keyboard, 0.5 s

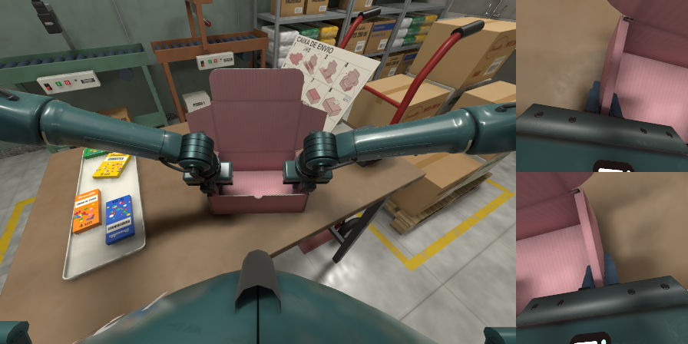R 116 429 372, -1 92 40, 100 0 2, 10. L -118 429 367, -1 92 40, 100 0 2, 10. Base. Head 0 46. Camera 450, 0 71 70, 100 0 0

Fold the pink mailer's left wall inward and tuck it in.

R> a1 r30 w5 x10 L> d2 r30 w1 x10
